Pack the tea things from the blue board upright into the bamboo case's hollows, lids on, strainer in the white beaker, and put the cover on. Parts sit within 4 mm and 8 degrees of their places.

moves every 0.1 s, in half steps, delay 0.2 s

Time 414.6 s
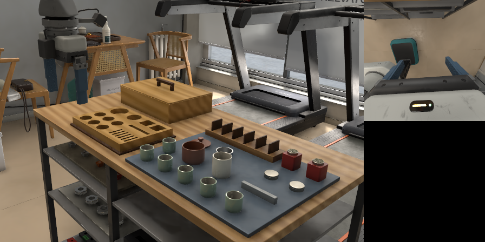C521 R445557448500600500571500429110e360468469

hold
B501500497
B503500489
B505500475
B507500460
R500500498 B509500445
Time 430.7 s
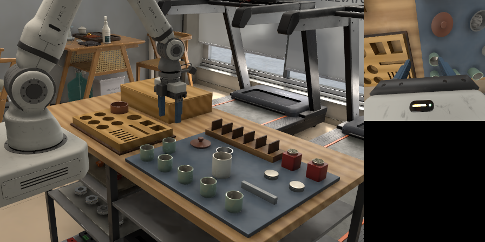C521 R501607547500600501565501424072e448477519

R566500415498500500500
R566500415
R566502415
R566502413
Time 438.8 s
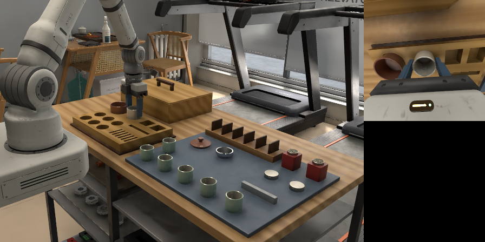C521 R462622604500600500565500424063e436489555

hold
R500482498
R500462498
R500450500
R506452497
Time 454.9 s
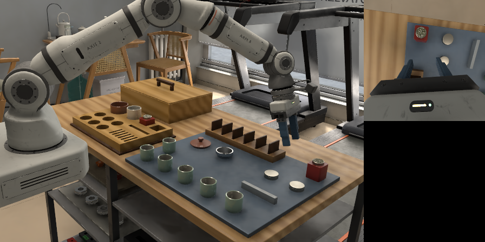C521 R593609508522595478435498424060e496522509

R543522470499514494500
R522516486
R508506497500502498500
hold
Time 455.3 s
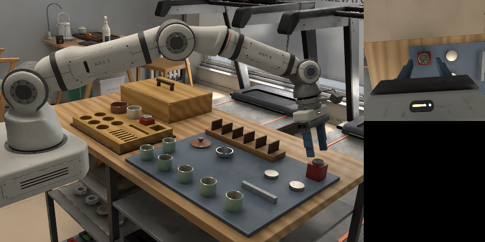C521 R606613499523594475425500434060e502538506

hold
hold
R500510500
R498524498500502500492
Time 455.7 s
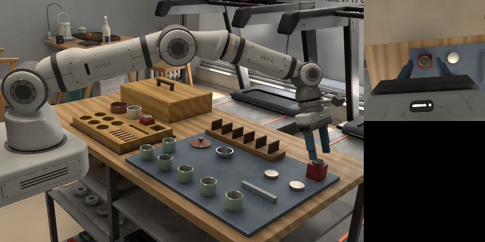C521 R606613499523594475425501434060e502539506

R498536498
R500540498
R500532500
R500518500
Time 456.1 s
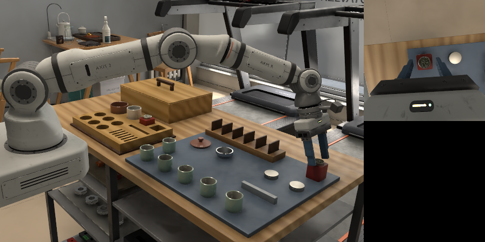C521 R606621498522594475424501435052e503542506

R500506500
hold
hold
R500500500500500500486
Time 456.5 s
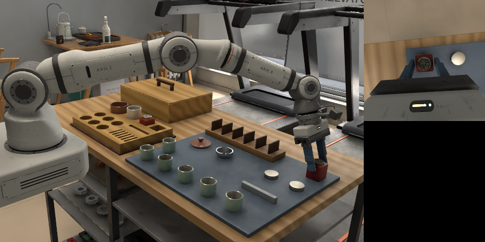C521 R606623498523594475424501435052e503543506

hold
hold
hold
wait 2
R500498500500500498493
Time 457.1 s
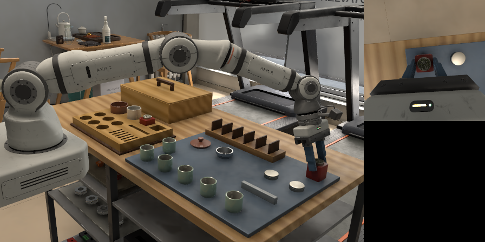C521 R606623498523594475424501435043e503543506

R500498500500500498504
hold
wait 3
R498482500
R496464501
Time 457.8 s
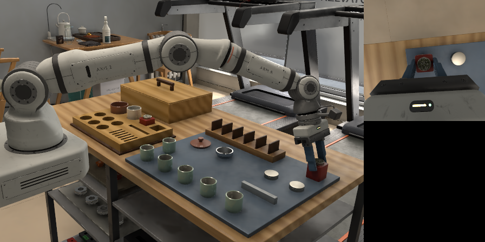C521 R606623498523594475424501435043e503543506

R485446509
R469438520
R447440534
R429450545500500502500
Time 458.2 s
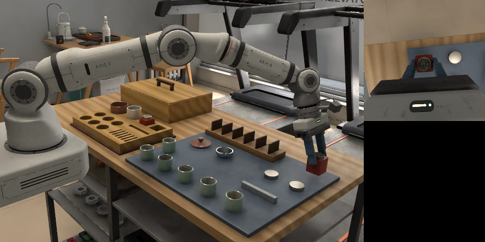C521 R604615500524594475424501435043e500532507

R416466552
R412480554
R411488557
R411494557
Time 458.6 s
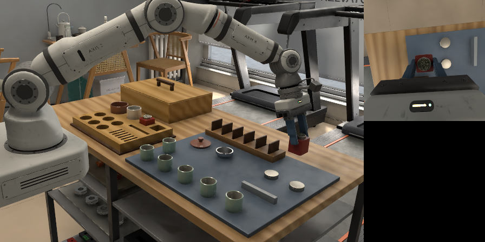C521 R588605510523594475424501435043e489511512

R411498557
R411500559
R411498559
R411498557
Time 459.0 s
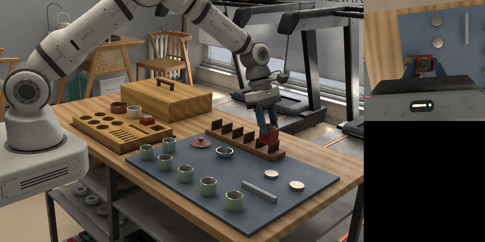C521 R569604522523594475424501435043e478499518

R411500557
R411500557
R413500556
R413500556
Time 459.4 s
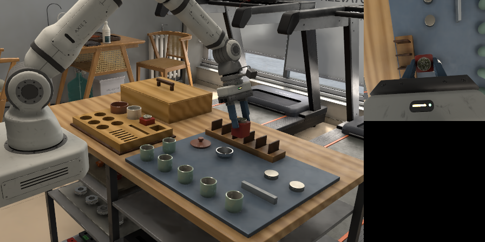C521 R547605536523594475424501435043e467491524

R411500557
R411498557
R411498557
R413500556
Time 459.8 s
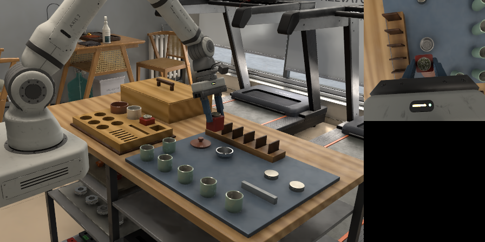C521 R530605547523594475424501435043e457485529

R413500556500498502500
R411502557
R411506557
R413512556
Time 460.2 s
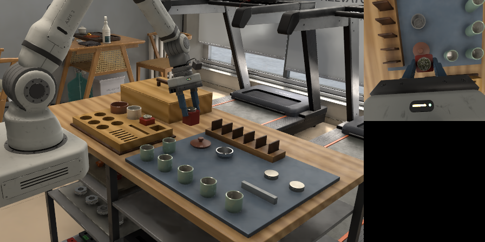C521 R511605560523594475425501434043e447482534

R416520554
R423528548
R445534534
R471536519
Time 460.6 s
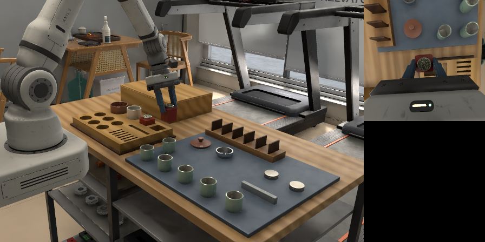C521 R492608572523594475425501434043e440482542

R489528508
R496516501
R500506498
hold
